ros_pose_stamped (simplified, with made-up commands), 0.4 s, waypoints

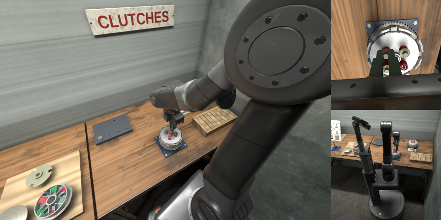R 164 339 965, 1 0 -100, -16 -99 0, 9. Base. Head 50 45. Camera -116 64 1476, 45 54 -71, 77 -64 0
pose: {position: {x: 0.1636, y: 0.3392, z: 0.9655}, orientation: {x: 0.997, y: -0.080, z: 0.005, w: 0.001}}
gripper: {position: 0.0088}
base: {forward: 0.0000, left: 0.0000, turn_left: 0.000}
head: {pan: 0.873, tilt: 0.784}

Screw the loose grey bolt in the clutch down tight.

pose: {position: {x: 0.1604, y: 0.3394, z: 0.9652}, orientation: {x: 0.890, y: -0.457, z: 0.001, w: 0.001}}
gripper: {position: 0.0000}
base: {forward: -0.0001, left: 0.0001, turn_left: 0.000}
head: {pan: 0.875, tilt: 0.770}
